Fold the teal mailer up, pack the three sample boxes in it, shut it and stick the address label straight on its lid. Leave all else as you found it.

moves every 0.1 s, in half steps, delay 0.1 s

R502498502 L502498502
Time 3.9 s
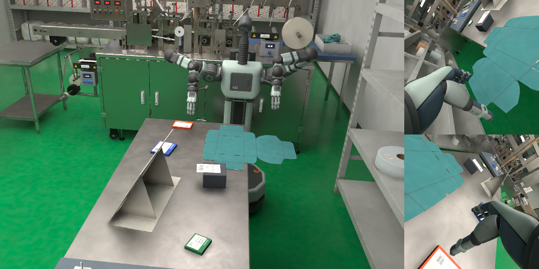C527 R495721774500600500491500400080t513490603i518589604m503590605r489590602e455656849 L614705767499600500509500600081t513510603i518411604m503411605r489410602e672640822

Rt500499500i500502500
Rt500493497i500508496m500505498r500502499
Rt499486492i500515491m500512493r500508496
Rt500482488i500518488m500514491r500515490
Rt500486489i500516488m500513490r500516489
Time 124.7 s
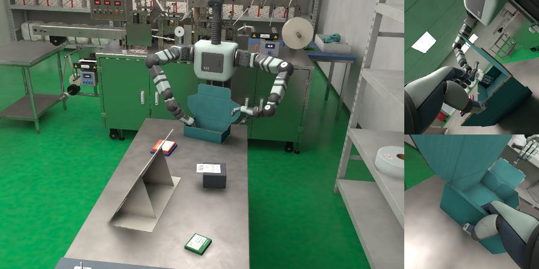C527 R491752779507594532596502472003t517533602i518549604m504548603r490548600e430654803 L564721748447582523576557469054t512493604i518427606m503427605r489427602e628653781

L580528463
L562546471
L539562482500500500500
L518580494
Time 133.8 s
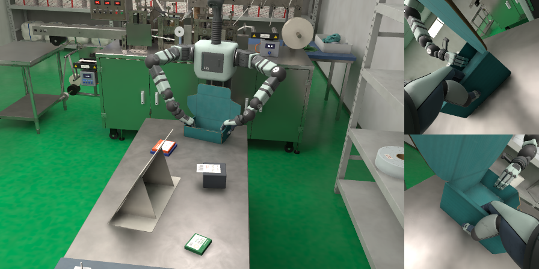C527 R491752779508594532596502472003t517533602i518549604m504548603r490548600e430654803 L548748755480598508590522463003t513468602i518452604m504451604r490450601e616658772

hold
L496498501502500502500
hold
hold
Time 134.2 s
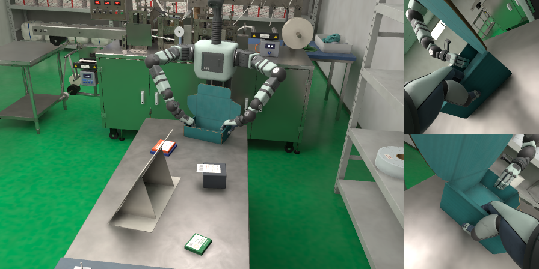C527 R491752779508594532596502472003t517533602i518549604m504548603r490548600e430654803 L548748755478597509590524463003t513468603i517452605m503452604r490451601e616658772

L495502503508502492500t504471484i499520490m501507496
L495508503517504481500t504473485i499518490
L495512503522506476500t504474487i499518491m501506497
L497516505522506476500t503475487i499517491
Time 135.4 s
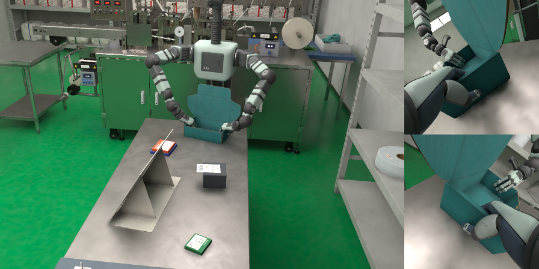C527 R490752779508594532596502472003t517533602i518549604m504548603r490548600e431654803 L547751755492593535590522463003t515467602i522451605m504452604r489452601e601661765

hold
hold
Lt501480491i497511495r501503499
Lt499497501i498496500m499495500r501499500
L501518513t499528505i500470500m499472501r499486502
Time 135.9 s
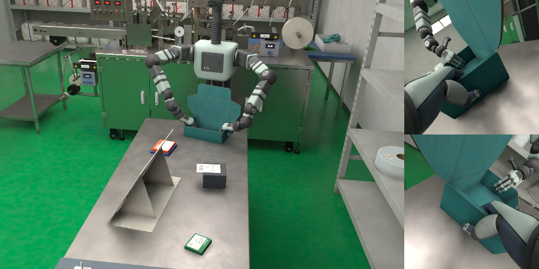C527 R491752779508594532596502472003t517533602i518549604m504548603r490548600e431654803 L548751755491593536590523462003t514467602i520450605m504451604r489451602e601661765

L499516512502500498500t498552496i502448490m499454495r497457497
Lt498555488i499448484m500451489r500445488
Lt499537485r502460487
Lt500520487r502480490
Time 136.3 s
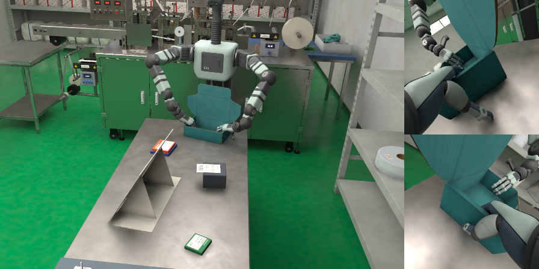C527 R490752779508594532596502472003t517533602i518549604m504548603r490548600e430654803 L548753756491593536590523463081t512518599i519397595m503402599r488404597e601663765

Lm500492494r501491494
Lr500494496
Rt500522488i499489495m500495498r500499500 Lm500496497
Rt498508499i500506501m500505501r500503501
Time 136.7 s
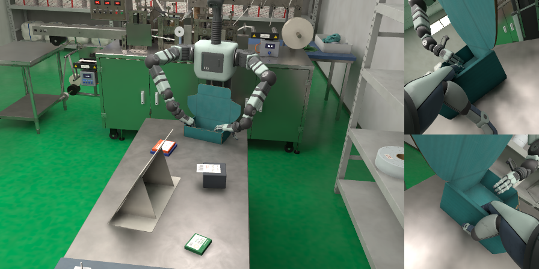C527 R490752779508594532596502472003t517533602i518549604m504548603r490548600e430654803 L548753756491593536590523463081t512531590i518390590m503390591r490390588e601663765

Rt497478505i501534499m499529502r499515503 Lt500500499
Rt497447496i500552490m499546496r497542499
Rt497442489i499548486m500551490r498555493
Rt497458484m500536490r499552490
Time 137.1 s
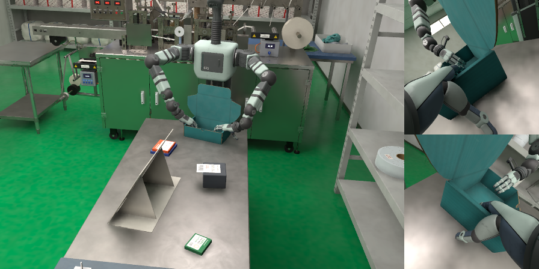C527 R490753779507595531596502472073t515500605i519590601m503582603r490559600e430654803 L548753756491593536590523463081t513531589i518390590m503389591r490389588e601663765

Rt498480487i499513492m500516492r499547485
Rm500508494r500522487
Rt500497497r501508495
Rt500498498r501501500
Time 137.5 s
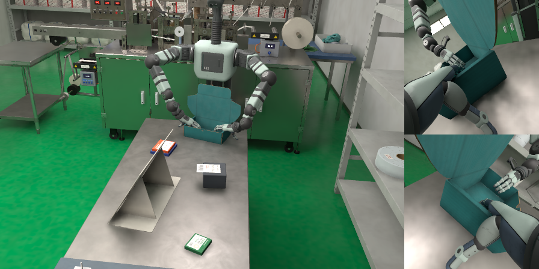C527 R490753778507595530596502472080t513470590i517610590m503608592r489612586e430654803 L548753756491593536590523463081t513531589i518390590m503389591r490389588e602662765

Rr500499502
Rm500501500
hold
L500500502
R496490509 L500480502
R496452507e485472511 L500444502
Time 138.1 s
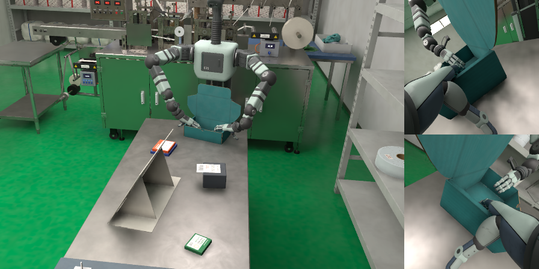C527 R490753778506595530596502472080t513469589i517610590m503611591r490612588e430654803 L548753756491593536590523463081t513531589i518390590m503389591r490389588e602662765

R497414505 L500412502
R493392503 L502400502
R476392505500490498500 L505414495
R448402502498476498500 L508440481
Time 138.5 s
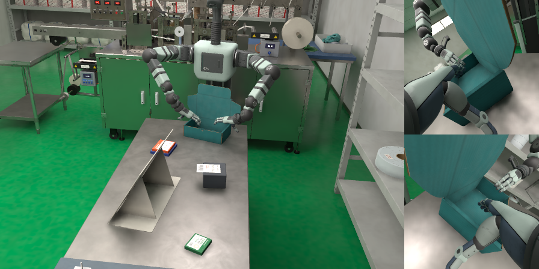C527 R489738779506595532596503472080t513469589i517610590m503611591r490612588e426644807 L547737756491593537590523463081t513531589i518390590m503389591r490389588e607652767

R426410501499468496500 L509460471
R416414501499464496500 L508468465
R411410504499462496500 L508468465
R412410507499462496500 L511468468
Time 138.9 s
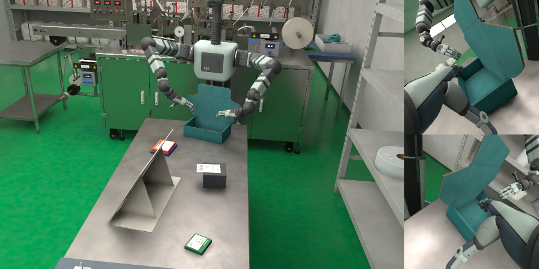C527 R475718779502595531600500492080t513469589i517610590m503611591r489612588e424629814 L549727750491593537590523463081t513531589i518390590m503389591r490389588e607646767

R415410505497462495500 L511466468
R413410505497462497500 L511468468
R413412505498462498500 L512468466
R411410502498460498500 L512468466
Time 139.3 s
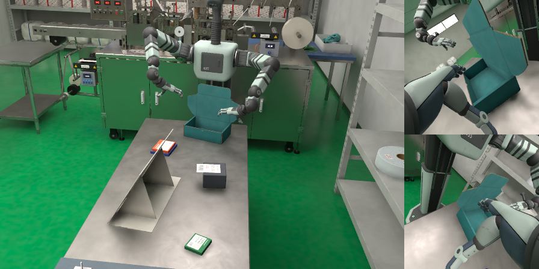C527 R457699780497596529598497520080t513469589i517610590m503611591r489612588e428615819 L552720743491593537590523463081t513531589i518390590m503389591r490389588e604643766

R411408502497460497500 L510468465
R413410505497462497500 L510468467
R410410506497462497500 L510466467e463498490
R411410504499462496500e528494486 L511466468500500498500
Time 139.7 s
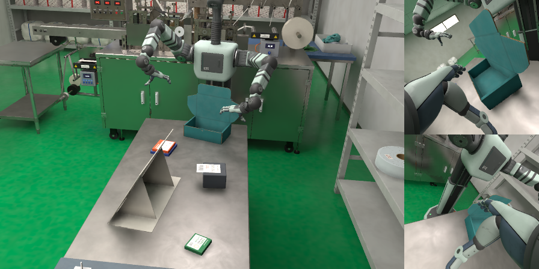C527 R438680780492596525589495546080t513469589i517610590m503611591r489612588e439604818 L554713735491593537590524463081t513531589i518390590m503389591r490389588e600640765

R431428505498470498500 L508474475
R464466506500484500500 L503488488
hold
hold
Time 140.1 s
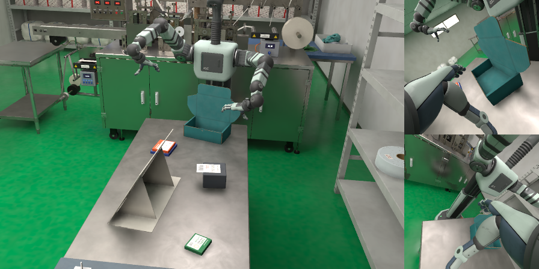C527 R424666780489597522577494563080t513469589i517610590m503611591r489612588e443602817 L556708729492592537590523463081t513531589i518390590m503389591r490389588e595640764

hold
hold
hold
R499502506 L501500506
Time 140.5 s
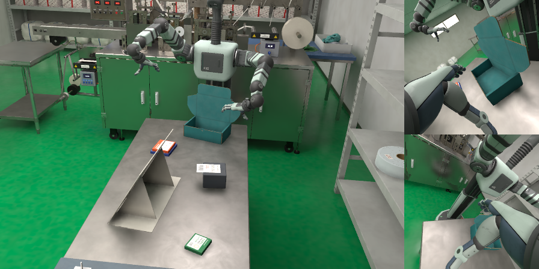C527 R424666780489597522577494563080t513469589i517610590m503611591r489612588e443603817 L556709729492592537590523463081t513531589i518390590m503389591r490389588e594640764

L503500507
hold
hold
hold
hold
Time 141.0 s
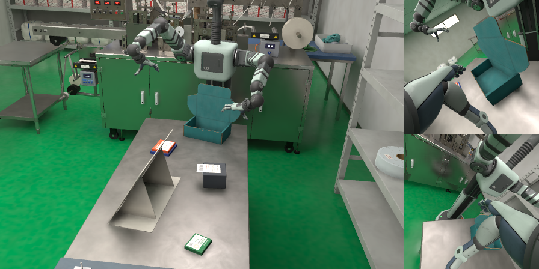C527 R424666780489597522577495563080t513469589i517610590m503611591r489612588e443602817 L556709730492593537590523463081t513531589i518390590m503389591r490389588e595640764

B496504498
B490512494
B483522489
B477531486
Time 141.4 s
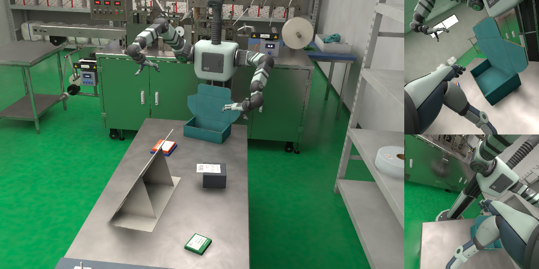C527 R425667783490597522578494562080t513469589i517610590m503611591r489612588e445602819 L557709730493592537590522462081t513531589i518390590m503389591r490389588e597639765

B471538483
B466544480
B463549477
B461552475
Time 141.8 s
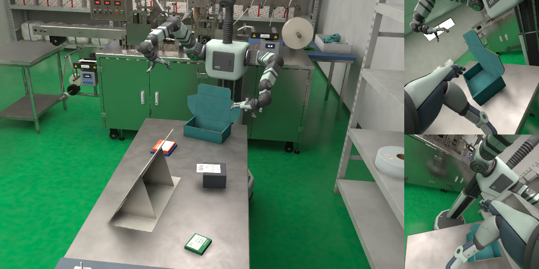C527 R442666797490597523581495558080t513469589i517610590m503611591r489612588e461602831 L571709738494593537587523457081t513531589i518390590m503389591r490389588e610639769

B459555474
B459554474
B460553475
B462550476
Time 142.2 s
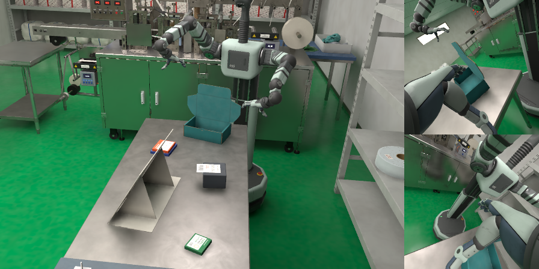C527 R464666814492597523585494552080t513469589i517610590m503611591r489612588e485602846 L587709745497593538584523450081t513531589i518390590m503389591r490389588e629639773

B466545479
B470539482
B475532485
B481525488
